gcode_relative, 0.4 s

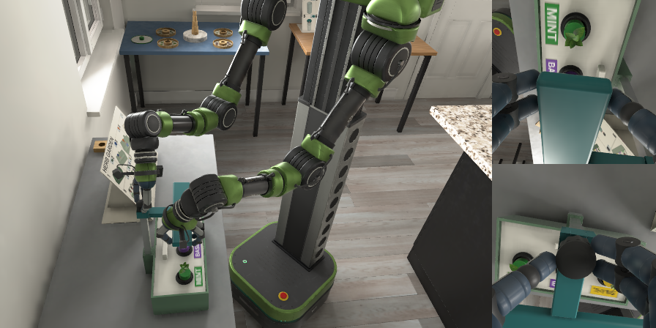R 695 -75 1104, 16 -7 -98, -37 -93 1, 28, tips 0 -23 144, 12 22 146, -12 22 146. L 673 79 1065, -12 -17 -98, 81 -59 0, 51, tips 0 34 145, 12 -34 146, -12 -34 146. Base. Camera 1056 655 1916, -56 -52 -64, -72 70 6

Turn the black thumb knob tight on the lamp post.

T1 G91 G1 X0.8 Y-1.0 Z-0.1 A0.2 B0.0 C40.9 S25.8
T1 M100 (index) 0.0 -1.7 -0.7
T2 G91 G1 X0.1 Y-0.4 Z0.0 A0.0 B0.0 C0.0 S36.2
